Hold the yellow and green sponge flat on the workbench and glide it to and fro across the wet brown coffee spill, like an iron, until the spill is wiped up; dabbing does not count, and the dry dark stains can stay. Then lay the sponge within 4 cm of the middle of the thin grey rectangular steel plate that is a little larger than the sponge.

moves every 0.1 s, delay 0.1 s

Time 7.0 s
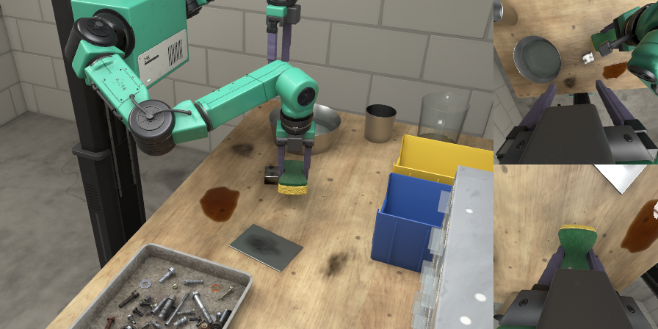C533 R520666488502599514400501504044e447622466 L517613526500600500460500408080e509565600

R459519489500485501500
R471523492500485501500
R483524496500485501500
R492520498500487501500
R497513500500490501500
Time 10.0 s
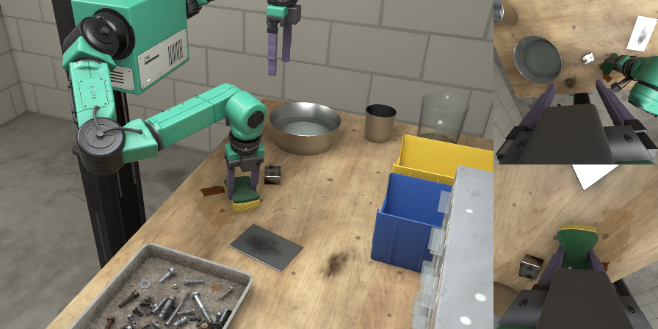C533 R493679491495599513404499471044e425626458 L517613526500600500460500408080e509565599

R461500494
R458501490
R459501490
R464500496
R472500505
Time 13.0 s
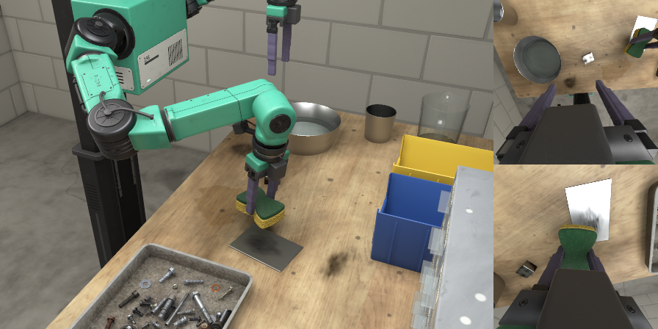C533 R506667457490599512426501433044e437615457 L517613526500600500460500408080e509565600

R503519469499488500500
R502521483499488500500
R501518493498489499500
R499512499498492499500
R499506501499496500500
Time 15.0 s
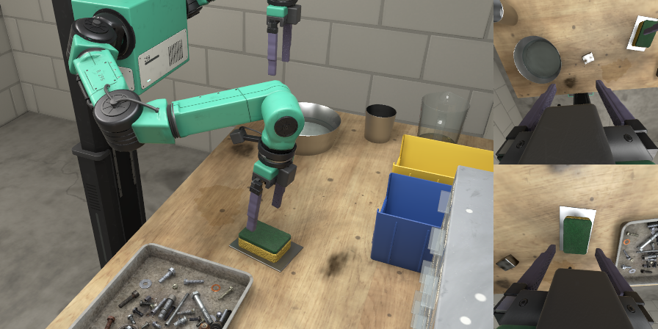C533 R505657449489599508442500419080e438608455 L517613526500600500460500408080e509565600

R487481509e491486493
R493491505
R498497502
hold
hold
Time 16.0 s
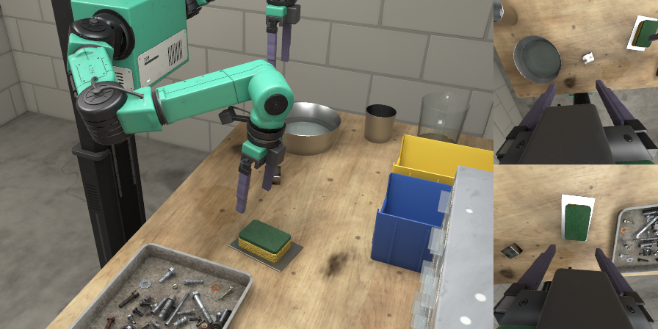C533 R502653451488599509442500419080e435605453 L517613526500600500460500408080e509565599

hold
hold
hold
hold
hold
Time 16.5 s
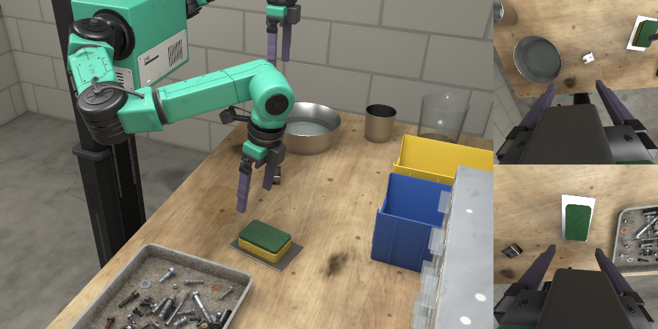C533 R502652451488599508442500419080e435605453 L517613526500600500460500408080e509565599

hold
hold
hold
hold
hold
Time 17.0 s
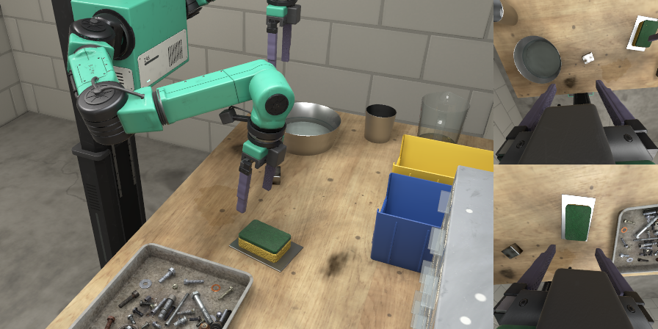C533 R502652451488599509442500419080e435605453 L517613526500600500460500408080e509565599

hold
hold
hold
hold
hold
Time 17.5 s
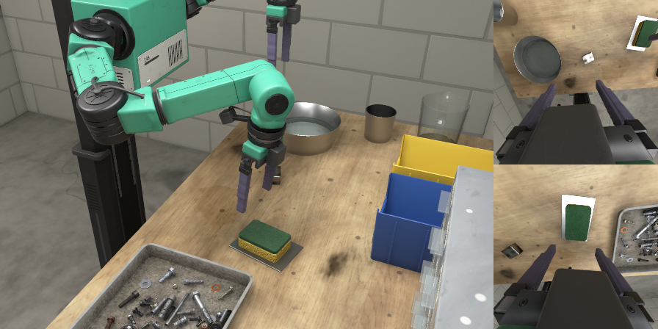C533 R502652451488599508442500419080e435605453 L517613526500600500460500408080e509565599

done
